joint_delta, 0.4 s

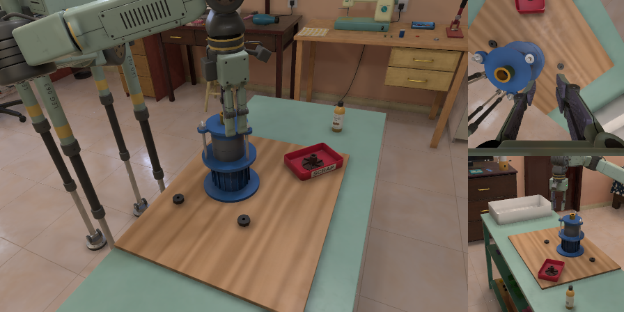R joints 53 103 -76 102 -74 100 -10, 706 -3 252, -1 0 -100, 88 -47 -1, 37. Torso joints 567. Base. Camera 1096 -421 572, -56 59 -58, 76 65 -6

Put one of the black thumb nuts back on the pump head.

R495438420453411445422500 B500500500
